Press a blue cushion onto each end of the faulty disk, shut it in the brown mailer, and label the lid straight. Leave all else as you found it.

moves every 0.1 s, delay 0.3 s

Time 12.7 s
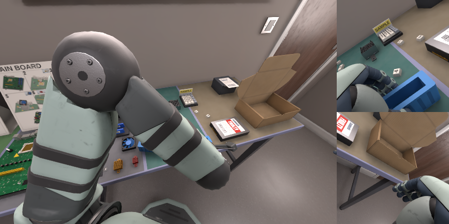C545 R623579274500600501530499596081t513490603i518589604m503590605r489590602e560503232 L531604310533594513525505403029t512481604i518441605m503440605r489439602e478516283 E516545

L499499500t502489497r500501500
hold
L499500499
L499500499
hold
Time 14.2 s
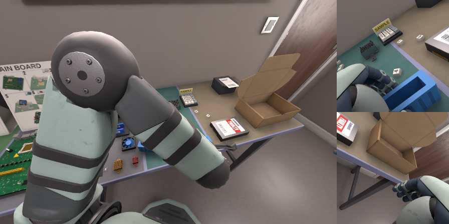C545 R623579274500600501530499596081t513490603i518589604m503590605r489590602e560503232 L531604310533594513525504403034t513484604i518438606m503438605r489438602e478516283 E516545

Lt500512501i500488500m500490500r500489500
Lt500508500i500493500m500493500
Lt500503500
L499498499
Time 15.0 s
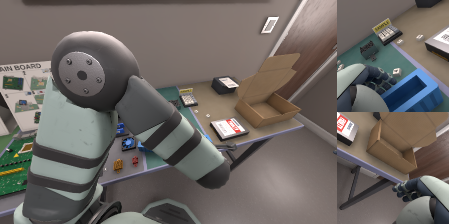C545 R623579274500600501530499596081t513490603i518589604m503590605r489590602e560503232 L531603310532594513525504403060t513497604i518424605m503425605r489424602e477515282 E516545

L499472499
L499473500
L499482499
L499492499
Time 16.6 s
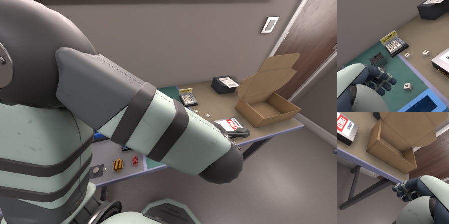C545 R623579274500600501530499596081t513490603i518589604m503590605r489590602e560503232 L531588310533594513525504403060t513497604i518424605m503424605r489424602e468509278 E516545

Lt499527489i500471487m500475491r500480495
Lt499524486i500476487m500476490r500472489
Lt500514488m500482490
Li500495496m500489493r500487492
Lt501503497r500493495
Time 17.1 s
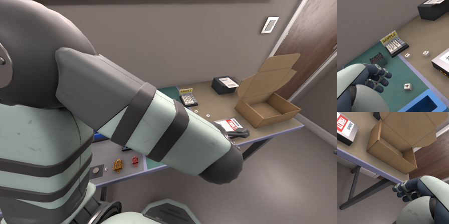C545 R623579274500600501530499596081t513490603i518589604m503590605r489590602e560503232 L531588310533594513525504403081t512521598i518399596m503404599r489408599e468509278 E516545

hold
B500499501
B499495503
B498490507
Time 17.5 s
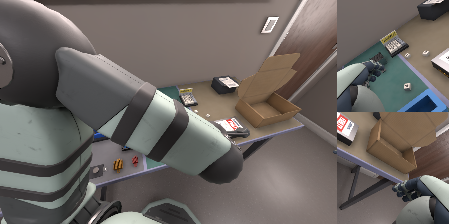C545 R623579274500600501530499596081t513490603i518589604m503590605r489590602e560503232 L531587310533594513525504403081t513531589i518390590m503390591r489390589e468509278 E516545

B498484511
B497478515
B496471519
B495466524
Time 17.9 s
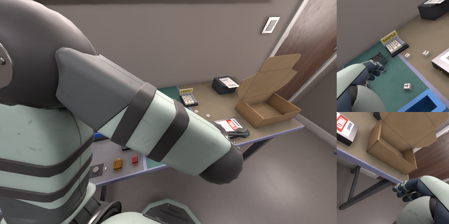C545 R623578274500600501530499596081t513490603i518589604m503590605r489590602e561503232 L531587310533594513525504403081t513532589i518390590m503389591r489389588e470509277 E516545

B495461527
B494456530
B494451533
B493447536
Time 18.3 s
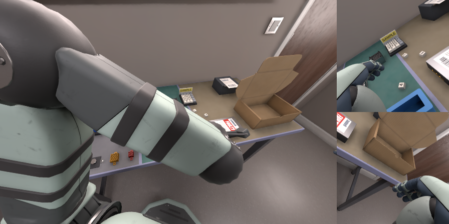C545 R623578274500600501530499596081t513490603i518589604m503590605r489590602e560503232 L531587310533594513525504403081t513532589i518390590m503389591r489389588e469509278 E516545

B493444539
B493440542
B493437544
B492434545
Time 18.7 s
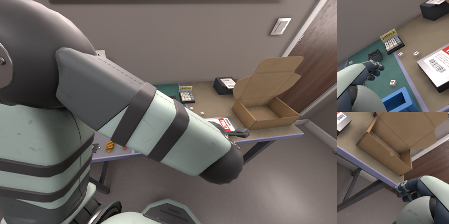C545 R623579274500600501530499596081t513490603i518589604m503590605r489590602e560503232 L531587310533594513525504403081t513532589i518390590m503389591r489389588e469509278 E516545

B492432546
B492430547
B492430548
B492430549
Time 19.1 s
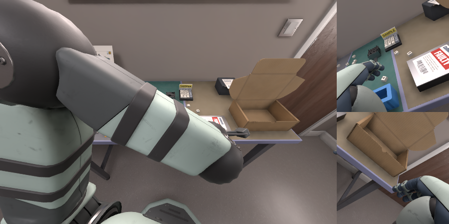C545 R623579274500600501530499596081t513490603i518589604m503590605r489590602e560503232 L531588310533594513525504403081t513532589i518390590m503389591r489389588e469509278 E516545

B492429549
B491429549
B491430548
B492433546
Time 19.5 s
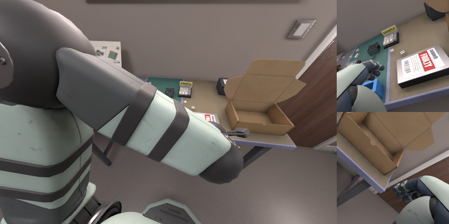C545 R623579274500600501530499596081t513490603i518589604m503590605r489590602e563503232 L531587310533594513525504403081t513532589i518390590m503389591r489389588e471509276 E516545

B493435545
B493437543
B493440541
B493443539
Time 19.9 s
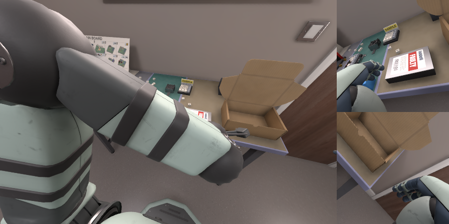C545 R623579275500600501530499596081t513490603i518589604m503590605r489590602e562503233 L531587310533594513525504403081t513532589i518390590m503389591r489389588e470509277 E516545

B493447536
B493452533
B494456530
B495461527
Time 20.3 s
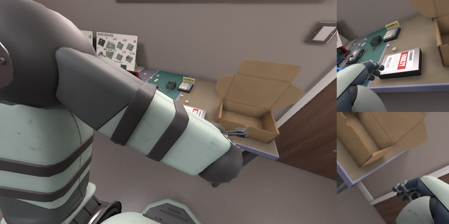C545 R622579274500600501530499596081t513490603i518589604m503590605r489590602e559503233 L531588310533594513525504403081t513532589i518390590m503389591r489389588e468509278 E516545

B496466524
B496472519
B497478515
B497483512
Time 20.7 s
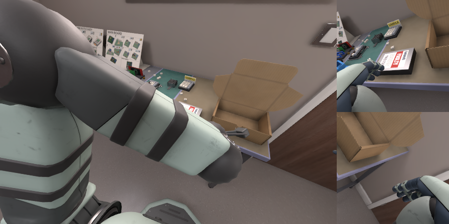C545 R622579274500600501530499596081t513490603i518589604m503590605r489590602e560503233 L530588310533594513525504403081t513532589i518390590m503389591r489389588e469509277 E516545

B498489508
hold
hold
hold
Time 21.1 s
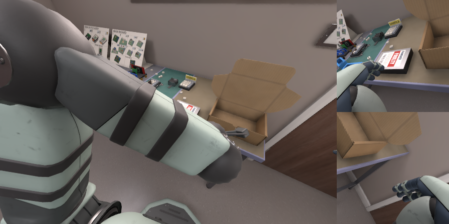C545 R622579274500600501530499596081t513490603i518589604m503590605r489590602e559503232 L530588310533594513525504403081t513532589i518390590m503389591r489389588e468509278 E516545

hold
hold
L498500512500506502500t500499501i500502501m500501501r500502501
L495501528500512505500t500495504i500505504m500505504r500505504
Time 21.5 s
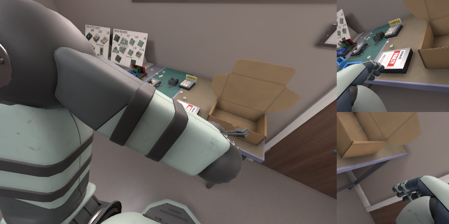C545 R622578274500600501529499596081t513490603i518589604m503590605r489590602e560503232 L531587310533594513525504403081t513532589i518390590m503389591r489389588e468509278 E516545

L492503547500519509500t500498502i500501501m500501500
L491504559500525511500m500501500r500501501
L491504565500528512500t500498502i500502502m500502502r500501501
L491503565501528512500t500499500i500502501m500501501
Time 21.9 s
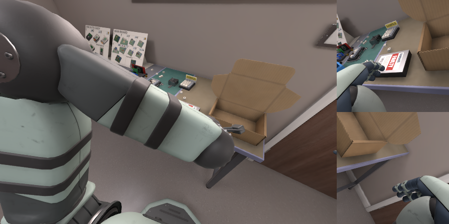C545 R623579274500600501530499596081t513490603i518589604m503590605r489590602e559503233 L530588316530595510517505402081t513530590i518392591m503391592r489391589e465510282 E516545

L491503565501529512500t499500500i500501501
L491503563501528512500i500501500
L492502553501523510500t500497502i500503502m500501501
L495501537501517507500t500500501i500501501m500501501
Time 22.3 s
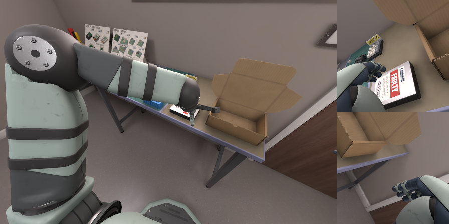C545 R623579274500600501530499596081t513490603i518589604m503590605r489590602e560503232 L527590341515599502479505402081t513528592i518394593m503393594r489393592e456517295 E516545

L497500519501509503500t500499501i500499500m501500500
Lt500496503i500502501m500501501
L499499499500501500500t500500499i500501500m500499500
Lt500501499i500499500m500501501
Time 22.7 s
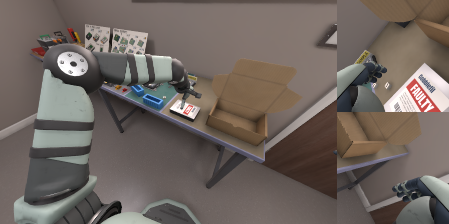C545 R623579274500600501530499596081t513490603i518589604m503590605r489590602e560503232 L524591363501600500448500414081t512527593i518396594m503394594r489394592e456524302 E516545

Li500498499
hold
hold
hold
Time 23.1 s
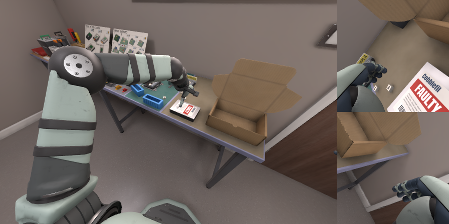C545 R623579274500600501530499596081t513490603i518589604m503590605r489590602e560503232 L523591365500600500445500416081t512526593i518395594m503394595r489394592e456524303 E516545

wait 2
L499508499
L498517499500499500500
L497526499
L497530499
L498530498e499515513
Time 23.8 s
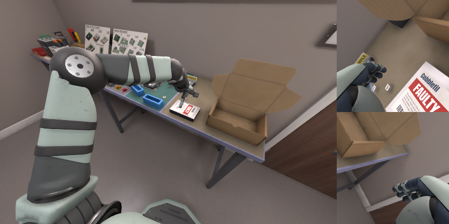C545 R623579274500600501530499596081t513490603i518589604m503590605r489590602e560503232 L523593365500600500446500416081t512527593i518395594m503394595r489394592e456525303 E516545

L499525499
L499519499
L499514499
R499499499 L499507499
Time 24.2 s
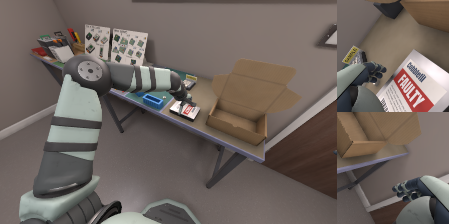C545 R623579274500600501529499596081t513490603i518589604m503590605r489590602e560503232 L523607364500600500446500416081t512527593i518395594m503394595r489394592e456531308 E516545

L499502499
hold
hold
hold
